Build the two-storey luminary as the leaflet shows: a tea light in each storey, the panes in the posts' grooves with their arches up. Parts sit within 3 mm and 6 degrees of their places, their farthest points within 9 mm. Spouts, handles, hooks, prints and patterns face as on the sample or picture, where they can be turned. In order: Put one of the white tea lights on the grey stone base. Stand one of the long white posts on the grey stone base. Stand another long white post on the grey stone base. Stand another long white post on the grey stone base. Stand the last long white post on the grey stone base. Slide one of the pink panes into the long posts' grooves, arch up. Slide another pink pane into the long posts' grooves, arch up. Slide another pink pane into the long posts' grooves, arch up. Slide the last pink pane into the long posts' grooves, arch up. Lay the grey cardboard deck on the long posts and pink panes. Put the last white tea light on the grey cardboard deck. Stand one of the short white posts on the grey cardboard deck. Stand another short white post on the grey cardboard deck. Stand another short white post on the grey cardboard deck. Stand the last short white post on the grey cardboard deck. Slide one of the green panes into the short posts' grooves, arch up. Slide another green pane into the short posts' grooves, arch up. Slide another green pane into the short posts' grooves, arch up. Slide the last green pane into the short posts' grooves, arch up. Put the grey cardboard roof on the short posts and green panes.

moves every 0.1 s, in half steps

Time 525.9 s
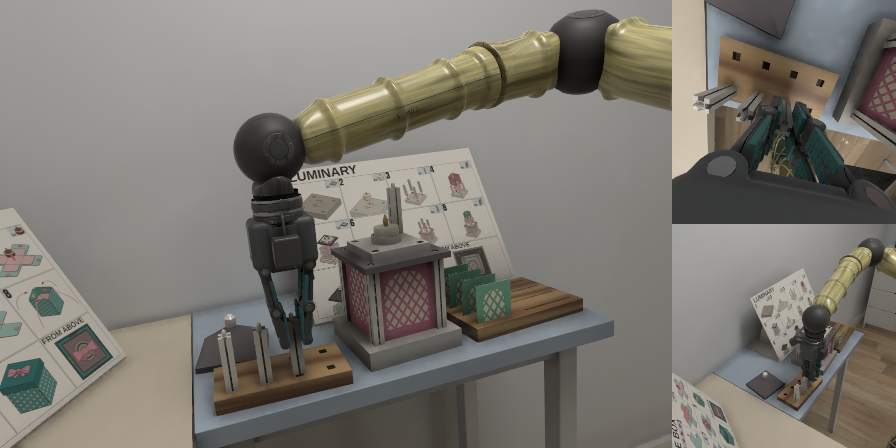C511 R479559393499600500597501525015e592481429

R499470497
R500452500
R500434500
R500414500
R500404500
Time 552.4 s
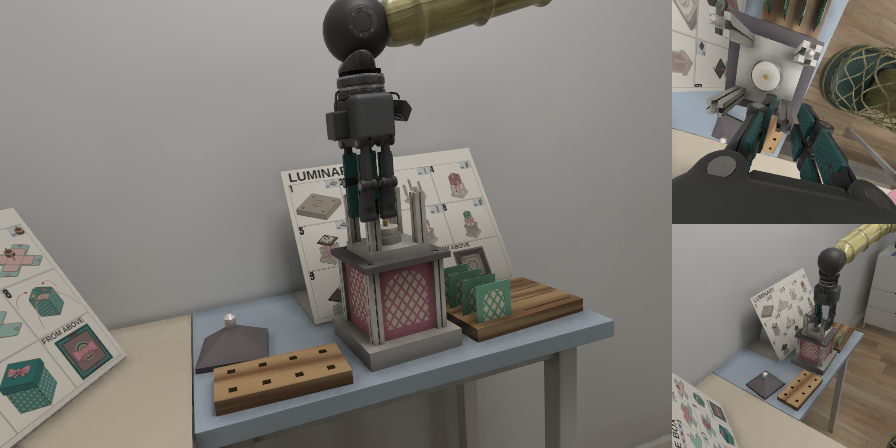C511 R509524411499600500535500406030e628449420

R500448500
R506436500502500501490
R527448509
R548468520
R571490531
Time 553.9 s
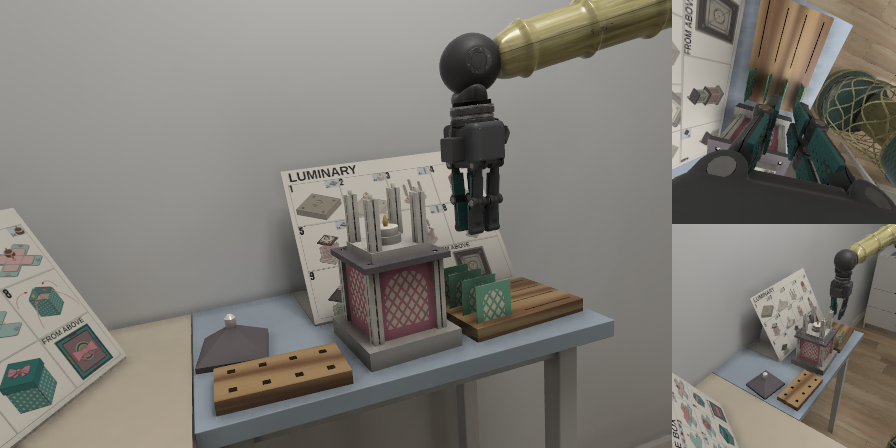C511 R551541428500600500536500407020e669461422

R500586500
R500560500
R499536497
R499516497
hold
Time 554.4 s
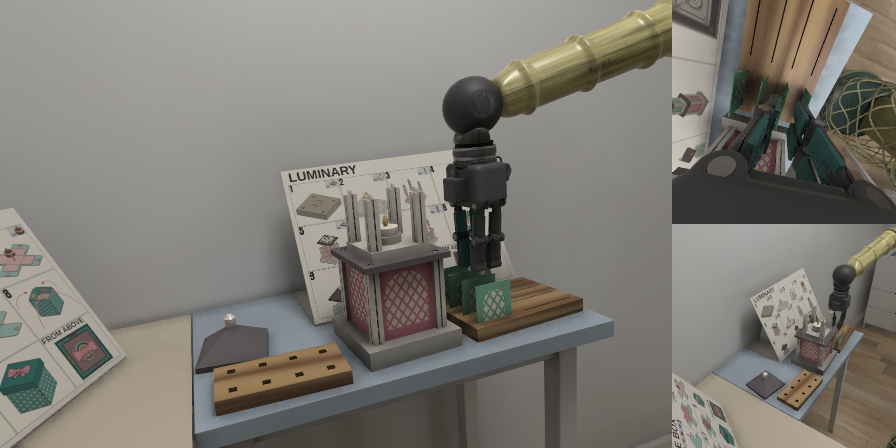C511 R551553428500600500536500407020e667467425

hold
R500498500
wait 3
R498508499
R499518502
R498532504
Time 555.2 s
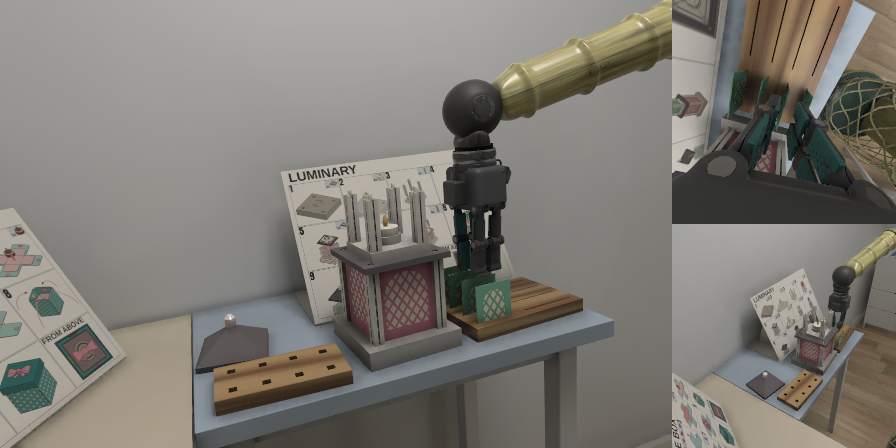C511 R551555428500600500536500407020e667468426

R499538502
R500532500
R500522500
R498512499
R498504499
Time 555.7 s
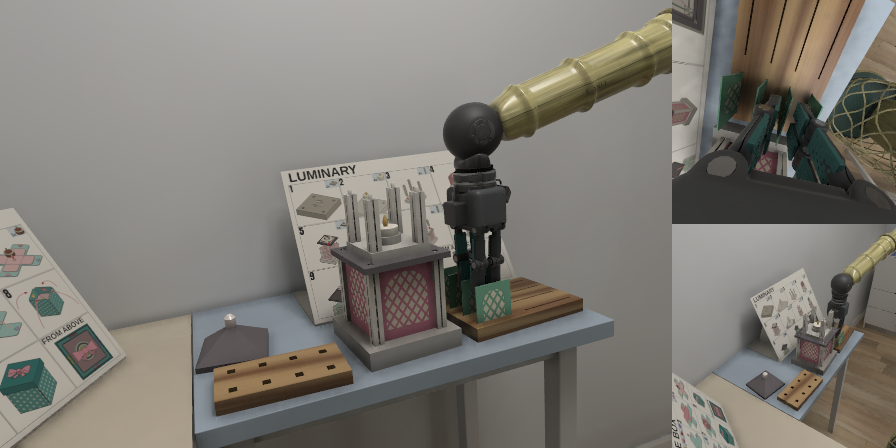C511 R551562429500600500536500407020e665471428

hold
R501500498502502501480
hold
R500500500500500500500
hold
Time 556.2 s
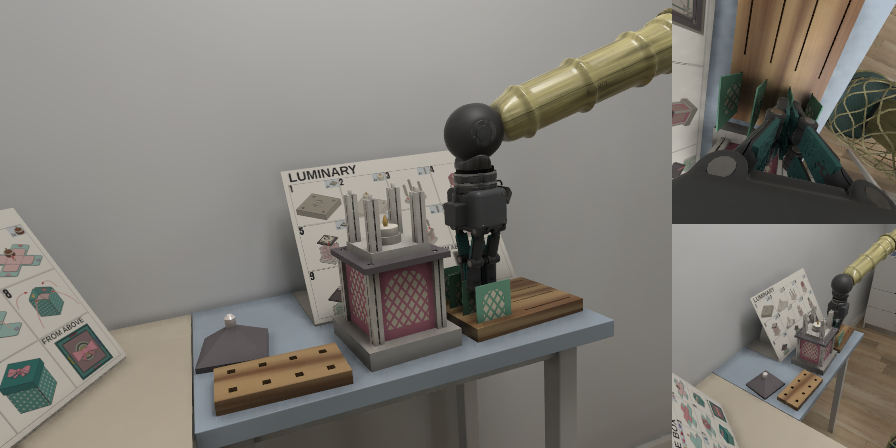C511 R551562428499600501535501406001e666471428

hold
hold
R501490498
R502480496
R502474496
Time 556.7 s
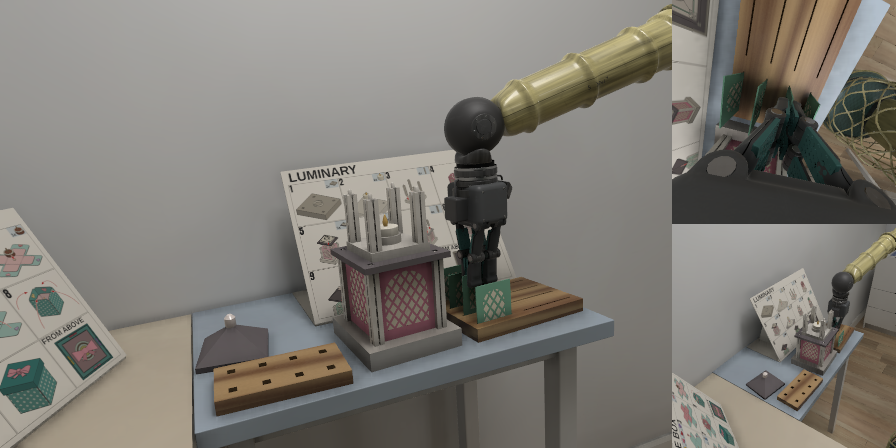C511 R551560428499600501535501406001e666470427

R502472496
R501456498
R500438500
R498416499e511474483
R498400499
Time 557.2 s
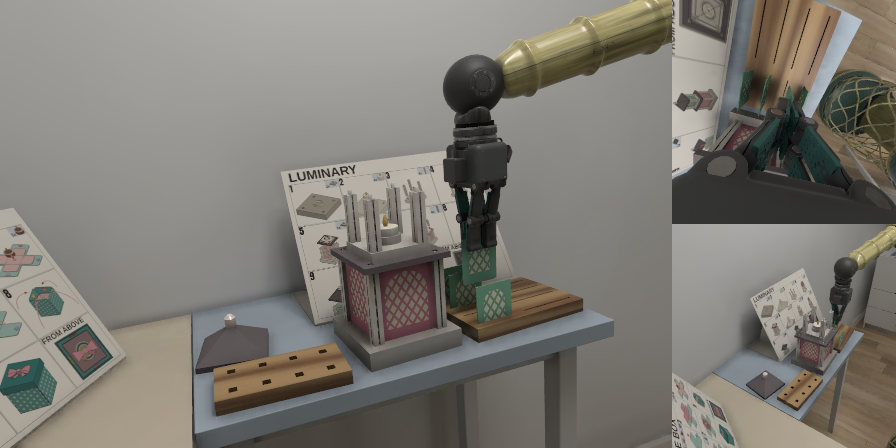C511 R551543428499600501535501406001e669464423

R500392500
R498390499
R497390501
R496392500
R487396495
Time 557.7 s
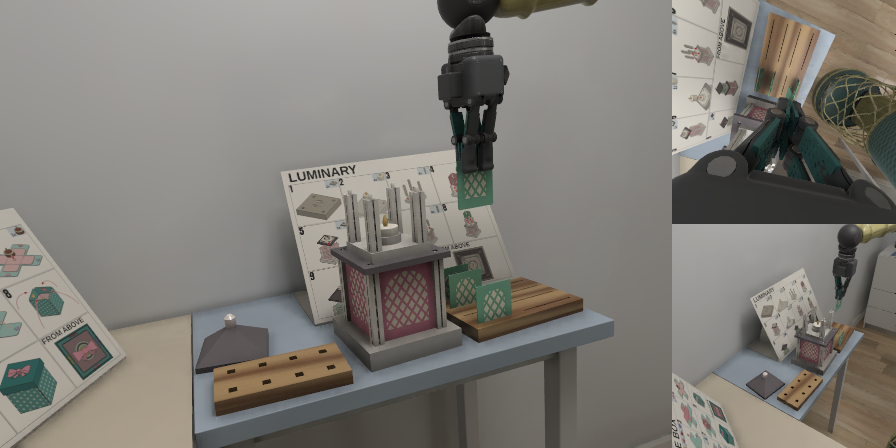C511 R551512428499600501535501406001e670453416

R472404489
R443432477
R417460466
R402480460e407474505
R401492457
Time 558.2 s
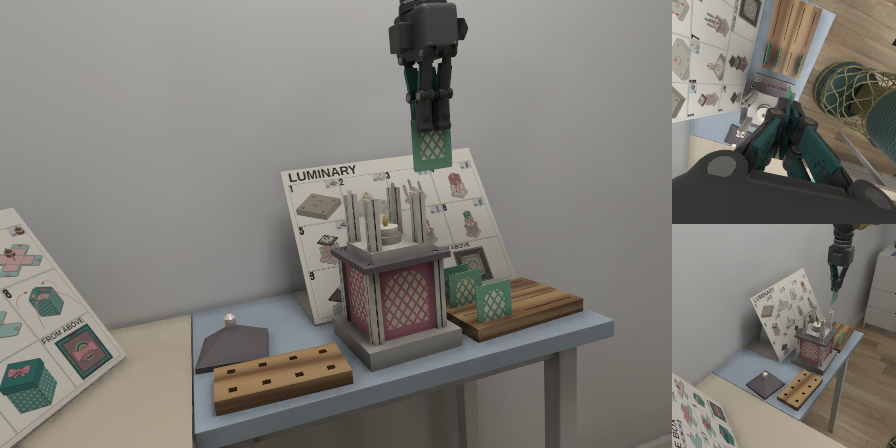C511 R531498420500600501535501406001e654443414

R415500461
R431504468
R456512480
R481520494
R496516500
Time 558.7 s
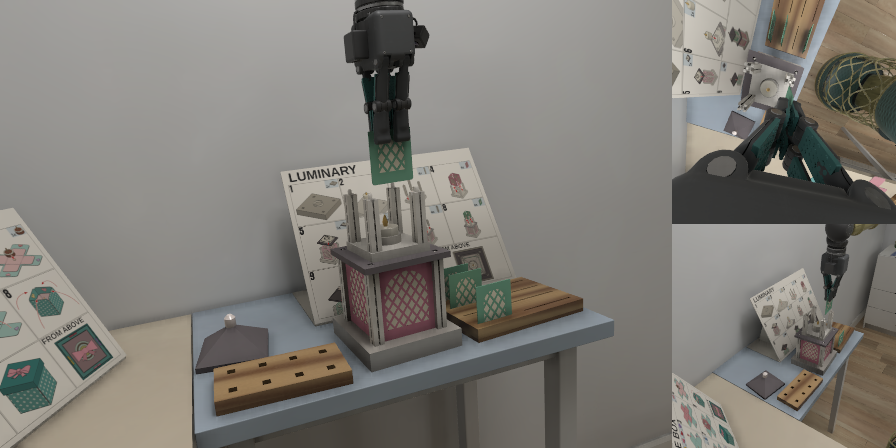C511 R518501414500600501535501406001e638441414

hold
hold
hold
hold
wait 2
R499506497
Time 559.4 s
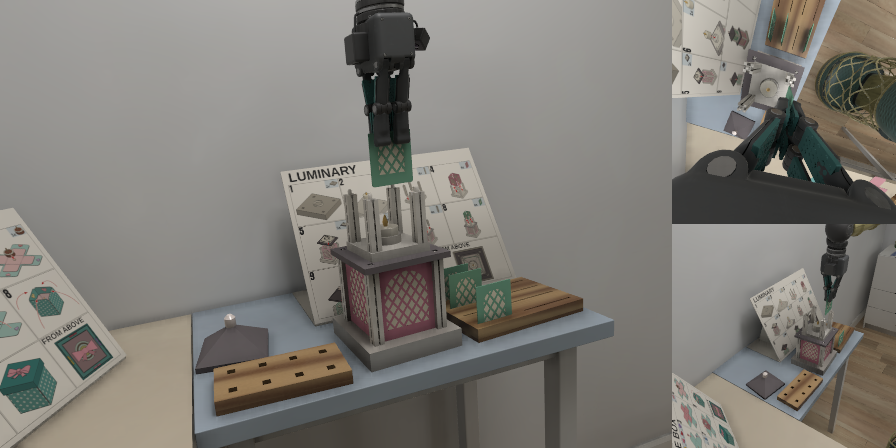C511 R518501414499600501535501406001e638441414

R501512498
R500516500
R500516500
R498516499
R498514499
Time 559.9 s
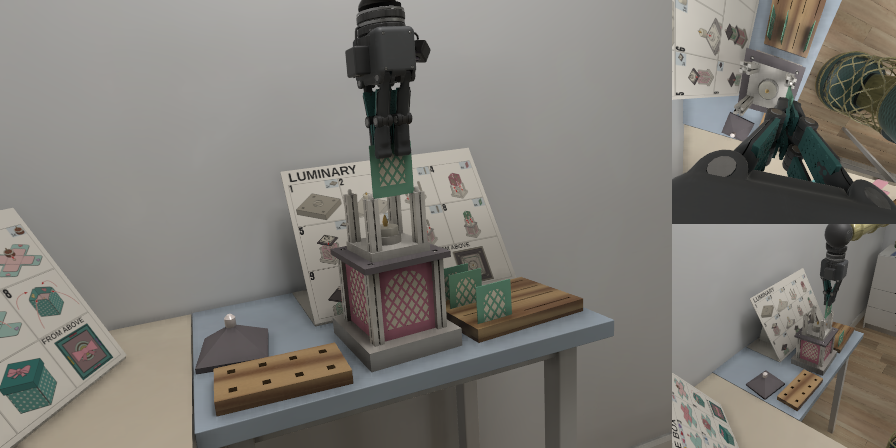C511 R518506414499600501535501406001e638442415

R500512500
R500508500
R500504500
hold
hold
hold
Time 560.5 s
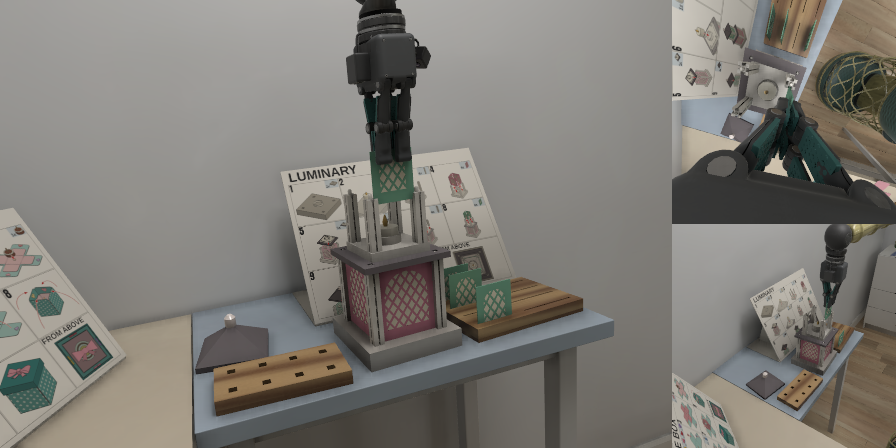C511 R518507414499600501535501406001e638443416

R500510500
R500524500
R500542500
R501552498
R501552498
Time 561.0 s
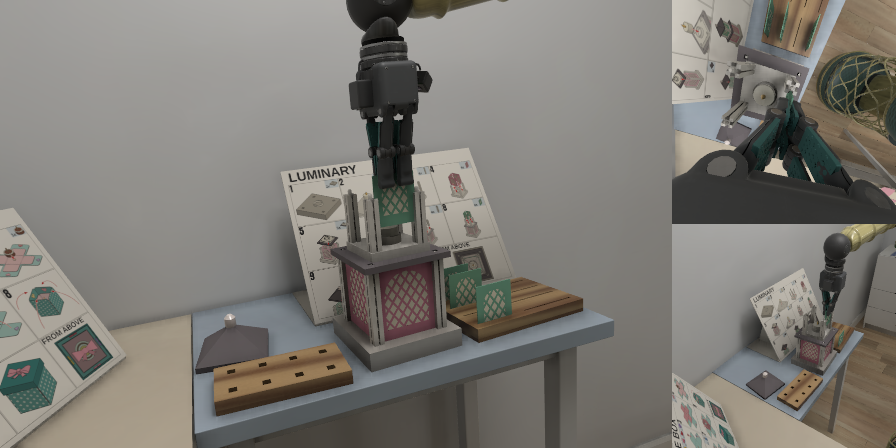C511 R518517414500600501535501406001e637445418

R500546500
R498534499
R498520499
R500510500
hold
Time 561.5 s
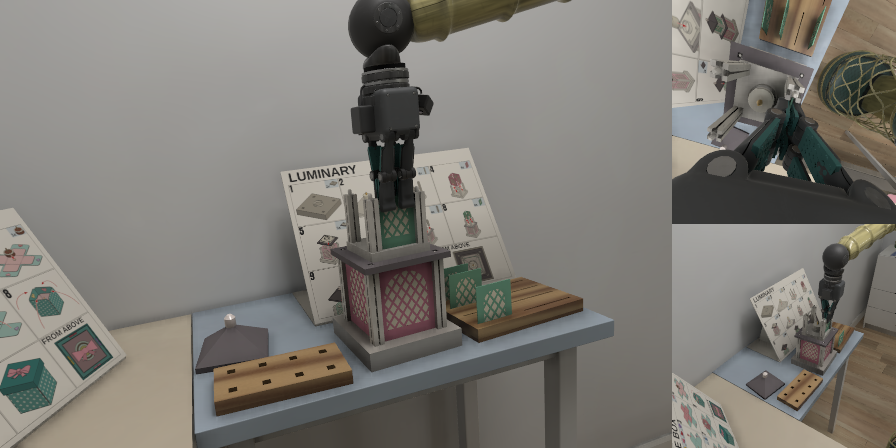C511 R518524414499600501535501406001e636448420

R500502500
hold
hold
R500502500500500500510
hold
hold
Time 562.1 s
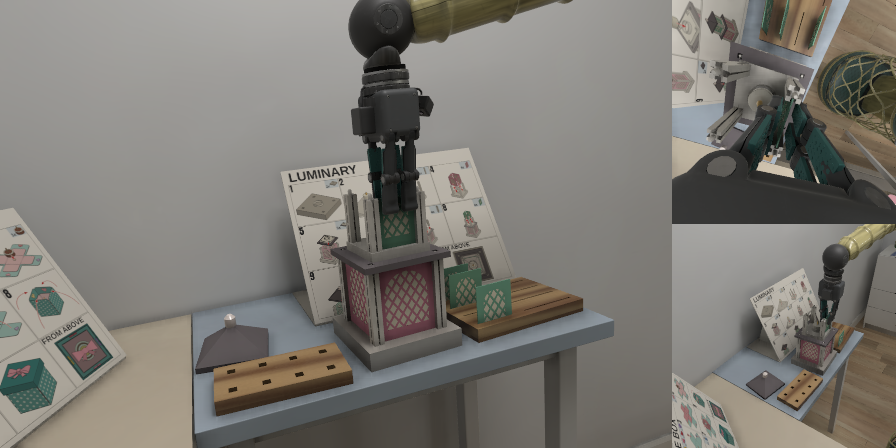C511 R518524414499600501535501406016e636448420

hold
hold
hold
R500488500
R500474500
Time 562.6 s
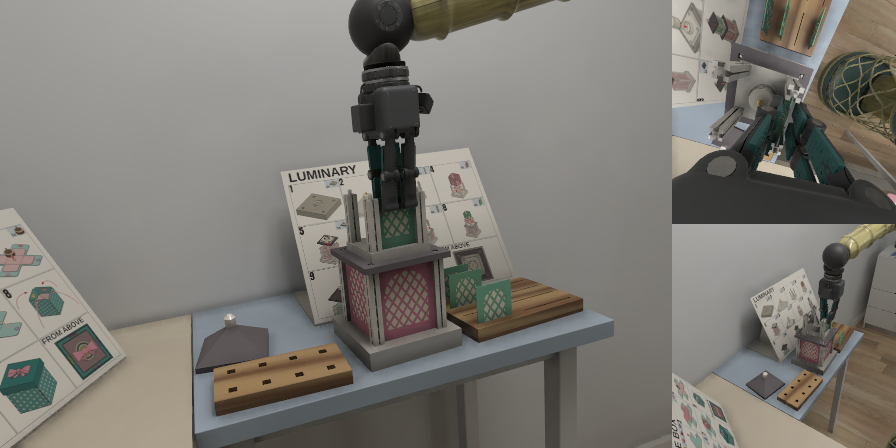C511 R518522414499600501535501406016e637448420

R502454501
R506444507500500500504
R519456523
R533478540
R549496561
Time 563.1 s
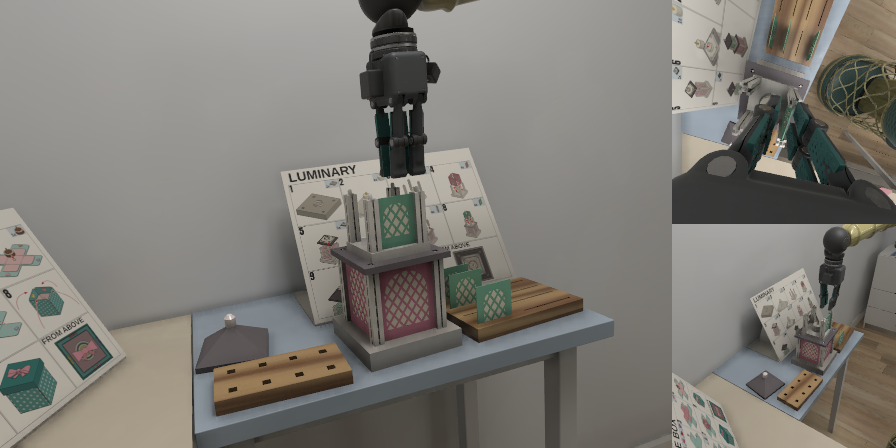C511 R524512421499600501535501406020e642446418

R559506572
R564510576
R562512575
R557524571
R550542562
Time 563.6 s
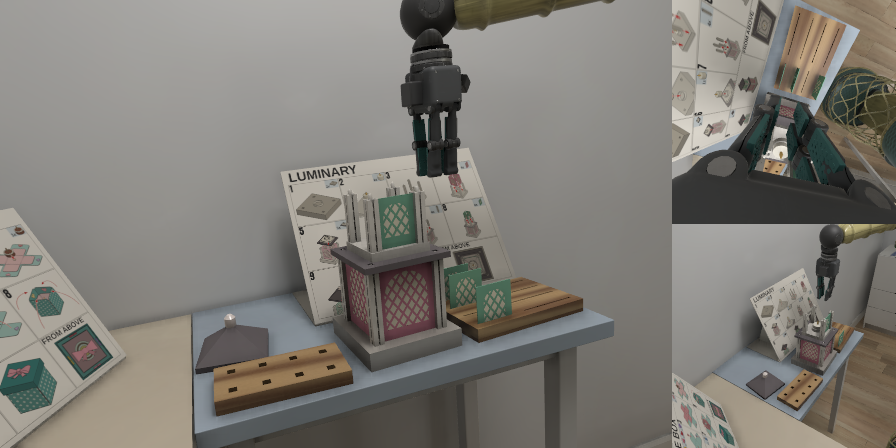C511 R540517441499600500535501406020e658453420

R535568542501500498500
R520588521
R506596507
R500598500
R500590500
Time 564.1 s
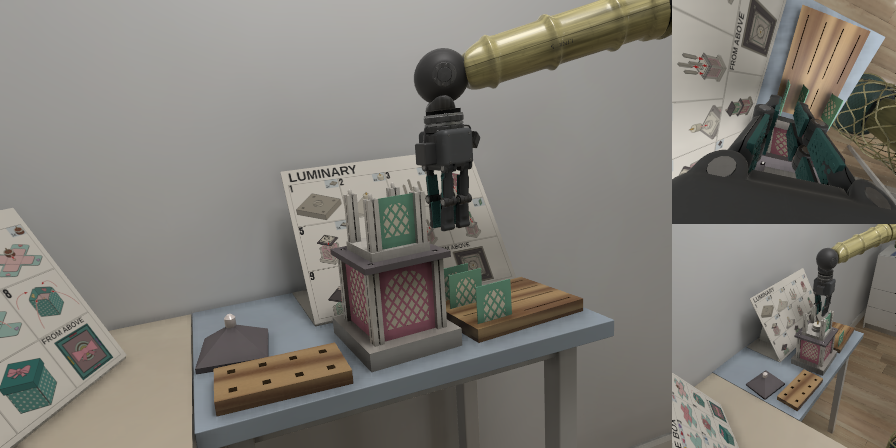C511 R544542446500600500535500406020e661463425

R501576498
R499554497
R499532497
R498514499
hold
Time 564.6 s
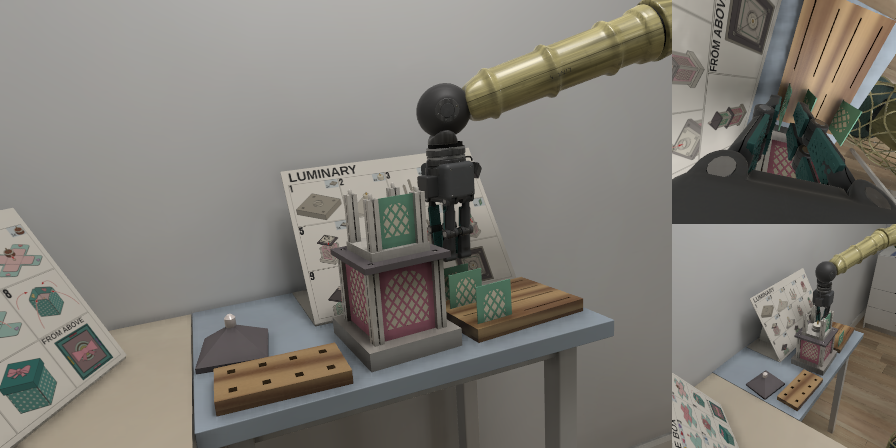C511 R544553446500600500535501406020e660468428

hold
R501498498
hold
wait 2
R500508500
R501518498
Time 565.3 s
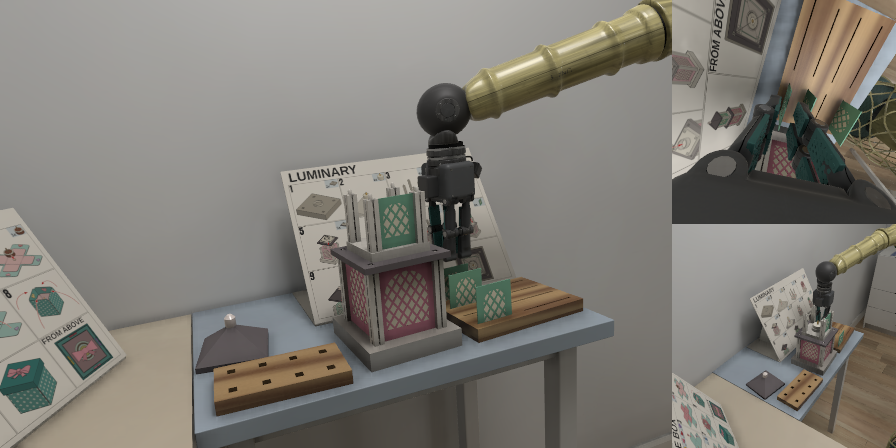C511 R544553445500600500535501406020e660468428

R501532498
R499538497e500522511
R499532497
R501522498
R500510500
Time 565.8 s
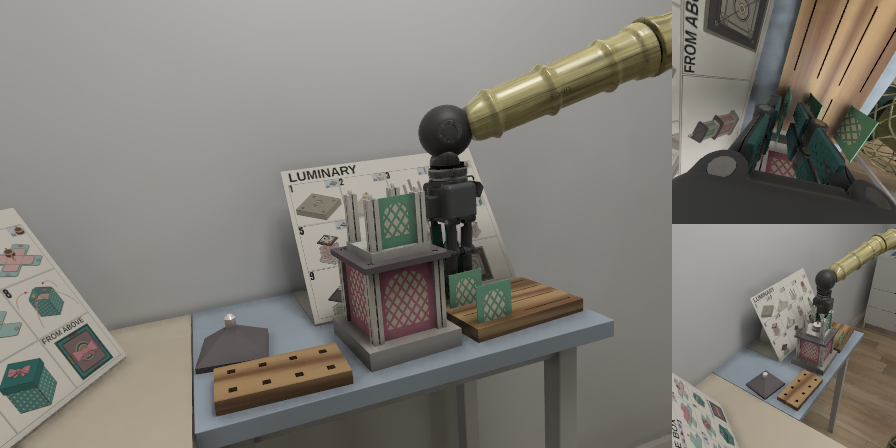C511 R544562445500600500535500406020e659473430

hold
hold
R500500500500500500480
hold
hold
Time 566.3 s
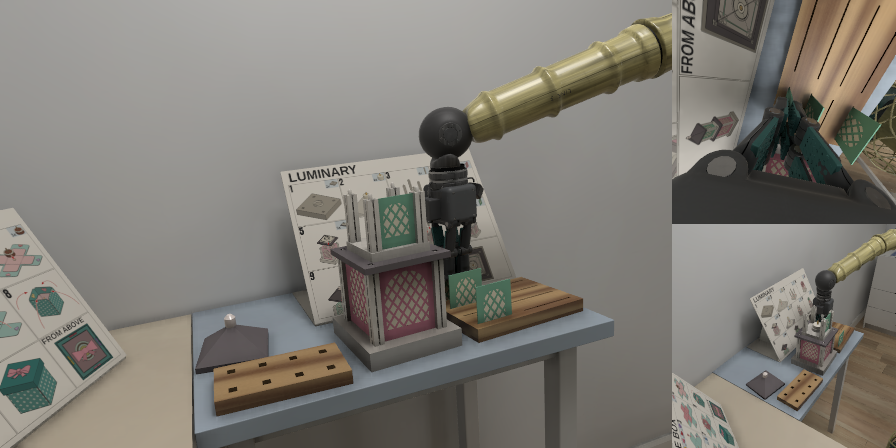C511 R544562445500600500535500406001e659473430

hold
hold
hold
R498490499
R500480500
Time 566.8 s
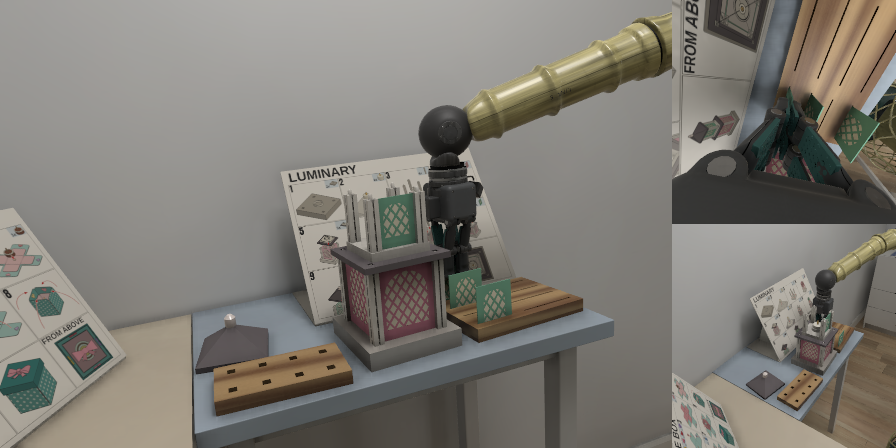C511 R544561445500600500535500406001e659473430

R500474500
R500472500
R500458500
R500438500
R500414500
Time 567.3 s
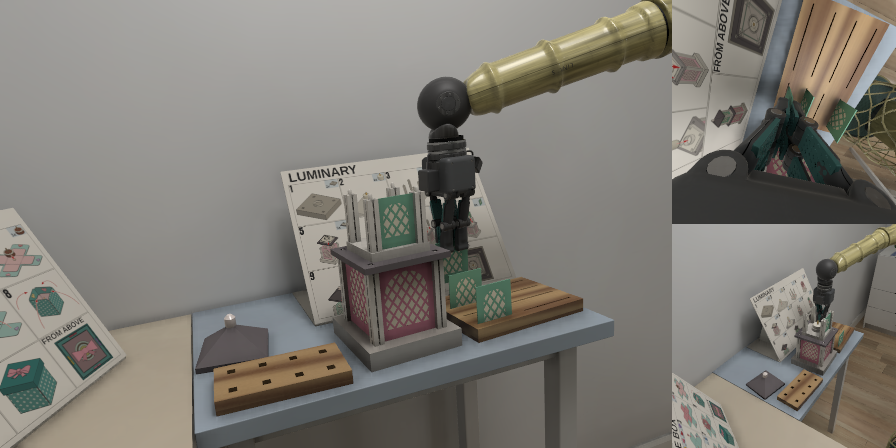C511 R545548445500600500535501406001e661468428

R498398499
R500392500
R500392500
R498392499
R496392498
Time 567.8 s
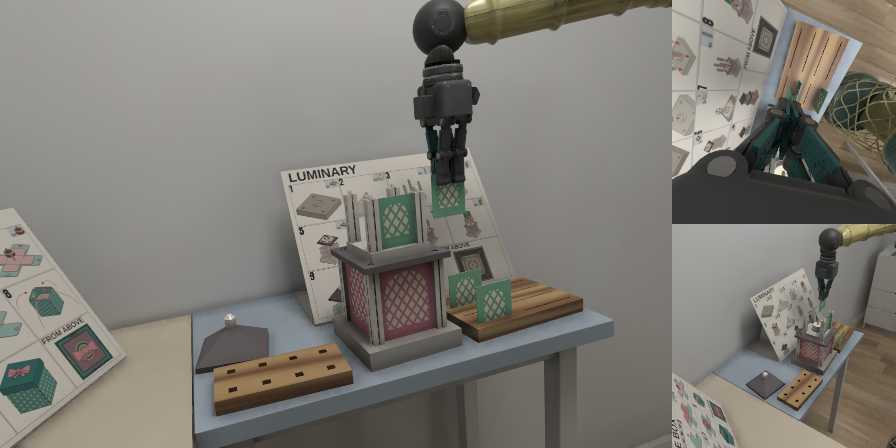C511 R544518445499600500535501406001e662457421

R487396495
R470406488
R443432477500500500500
R417460466
R404480461
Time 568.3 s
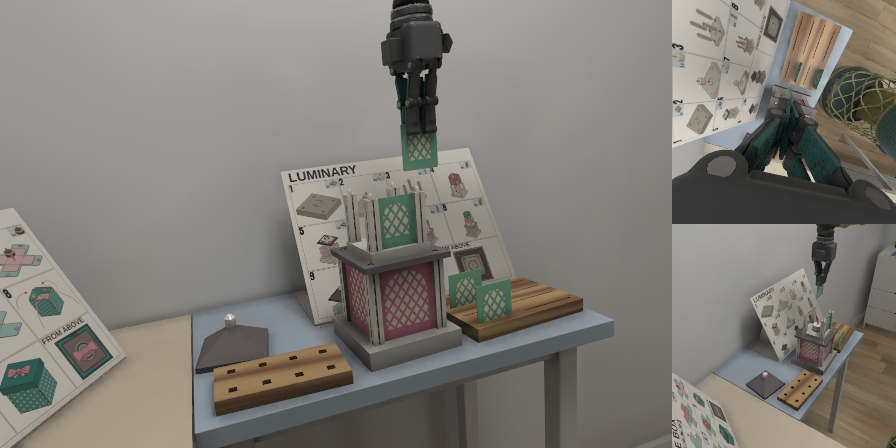C511 R530499439500600500535500406001e650447417

R403490458
R415498461
R430502469
R457512483
R482520491
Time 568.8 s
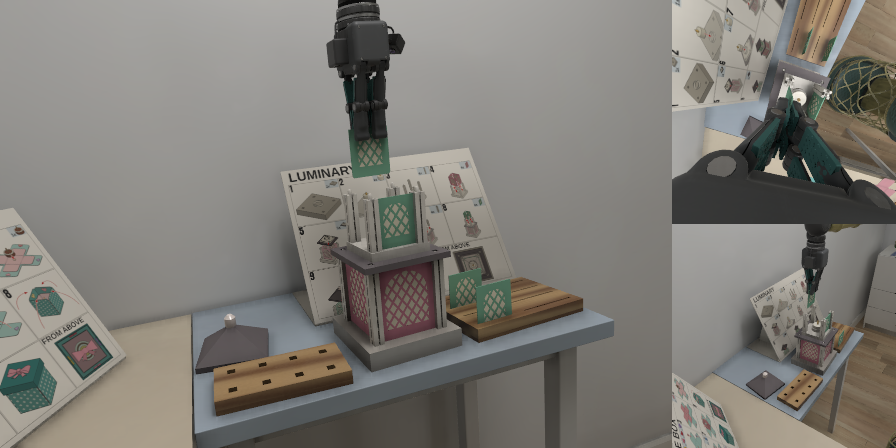C511 R512500431500600500535500406001e631443416

R497516497
hold
R498500499
hold
hold
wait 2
